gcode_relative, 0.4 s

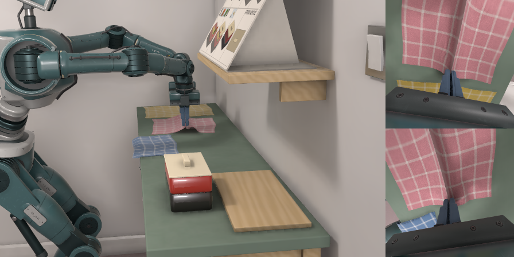R 549 48 840, 1 7 -100, 99 -12 0, 2. L 573 268 840, -2 -7 -100, -99 13 1, 2. Base. Camera 272 -1786 1281, 16 96 -24, 99 -17 -2

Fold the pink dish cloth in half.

T1 G91 G1 X-2.0 Y0.3 Z31.2 A0.0 B0.0 C0.0 S0.3
T2 G91 G1 X-1.7 Y-0.1 Z31.3 A0.0 B0.0 C0.0 S0.0
